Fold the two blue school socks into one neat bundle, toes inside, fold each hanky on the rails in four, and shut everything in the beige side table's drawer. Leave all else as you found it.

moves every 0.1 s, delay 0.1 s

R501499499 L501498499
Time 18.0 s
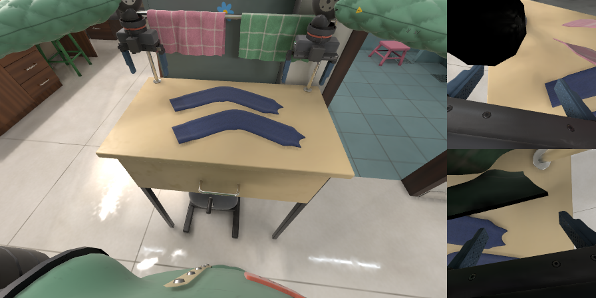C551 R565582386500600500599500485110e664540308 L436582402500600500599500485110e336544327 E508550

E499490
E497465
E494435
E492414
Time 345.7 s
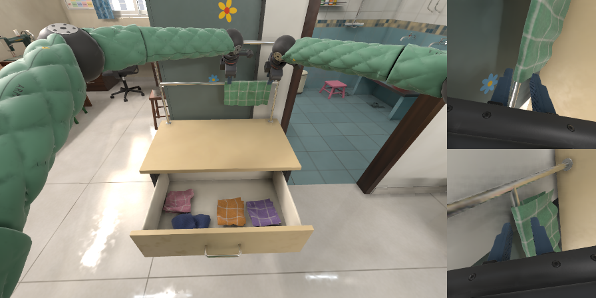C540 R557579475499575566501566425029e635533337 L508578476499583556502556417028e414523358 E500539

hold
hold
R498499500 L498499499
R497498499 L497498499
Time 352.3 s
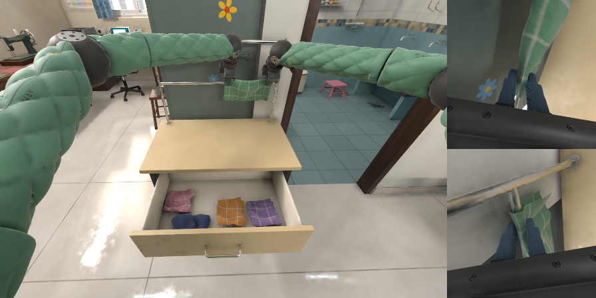C540 R556583480498575566501566425015e632535339 L507583479499583555502555417016e416527359 E500539

R499497498500500500497
L498500499500500500497
R499499499500500500497
R499498498 L499498498500500500497
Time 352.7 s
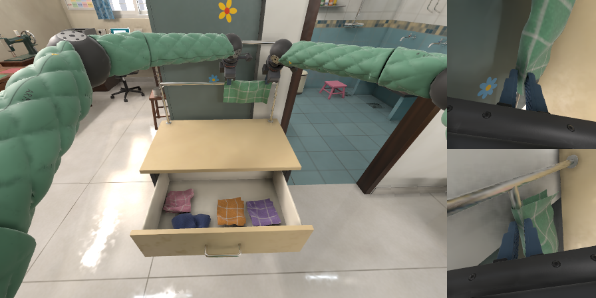C540 R556582480498575566501566425006e632535340 L507582479499583556501556417011e416527360 E500539

R499498499500500500497
R498497498 L499498499500500500497
R499499497 L498497498
R499499497 L498498499
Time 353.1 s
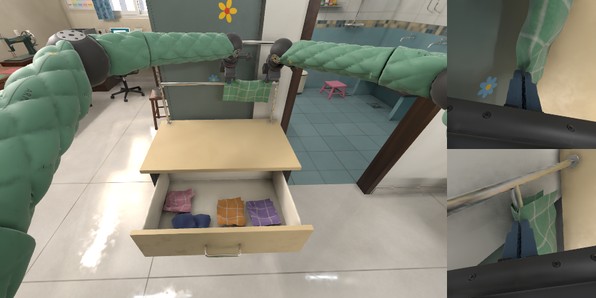C540 R556581480498575566501566425002e632534340 L507582479498583555501555417002e416527360 E500539

R499498496 L499496497
R499496495500500500507 L499494496
R499495494 L499493496
R499495494 L499493495
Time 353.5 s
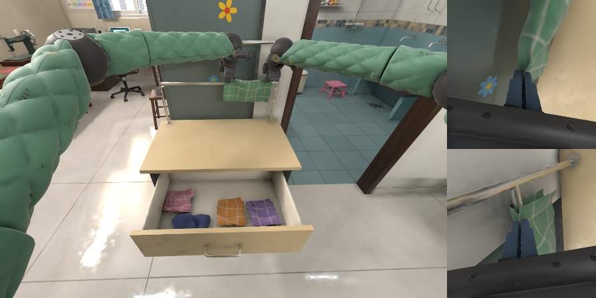C540 R556580478498575566501566425002e633534339 L507581478498583555501555417002e415526359 E500539

R499494494 L500493495
hold
hold
hold
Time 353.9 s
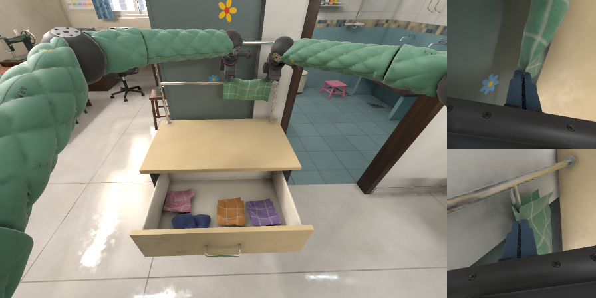C540 R556579477498575566501566425002e634533338 L507579477498583556501556417002e415525359 E500539

hold
hold
hold
hold
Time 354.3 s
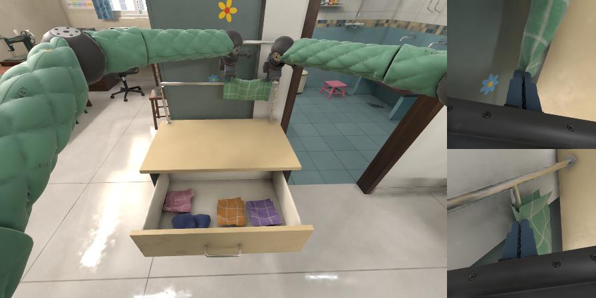C540 R556579477498575566501566425002e634533338 L508579477498583555501555417002e415525359 E500539

hold
R499497498 L498497498
hold
hold
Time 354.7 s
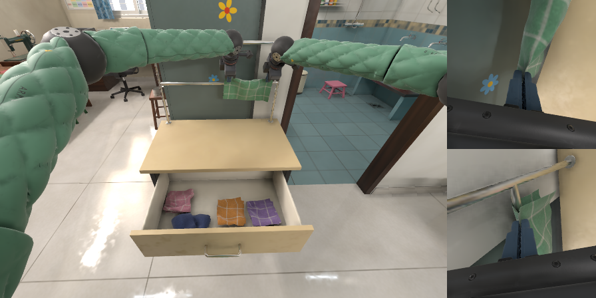C540 R556579477498575566501566425002e634533338 L507579477498583555501556417002e415525359 E500539

hold
hold
hold
hold
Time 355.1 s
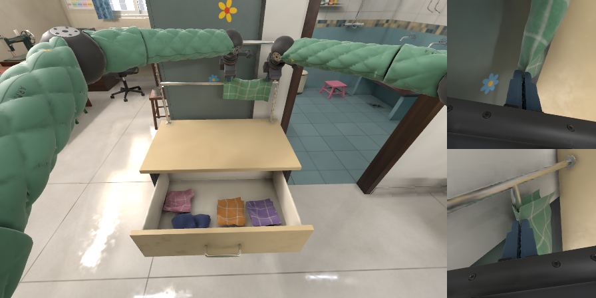C540 R556579477498575566501566425002e634533338 L507579477498583555501555417002e415525359 E500539

hold
hold
R499494497500500499490 L499495496
R500490495 L499491493502500500500
R500485491499500500500 L499486489503500500500e502497500
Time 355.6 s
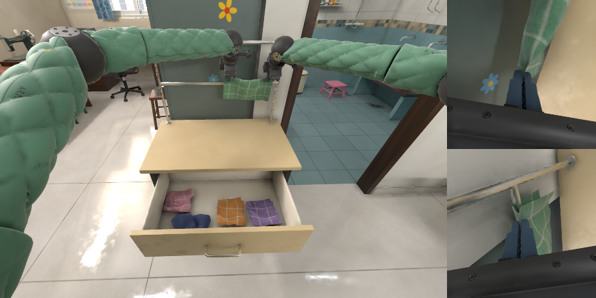C540 R556578476499575566502566425002e634532338 L507578476498583556501556417002e414524358 E500539

R500482487498500500500 L498483486504500500500e499494499
R500480483498500500500 L498480482504500499500e495494498
R500481481498500500500 L498481479504500499500e493495497
R499483478498500500500 L498483477503500500500
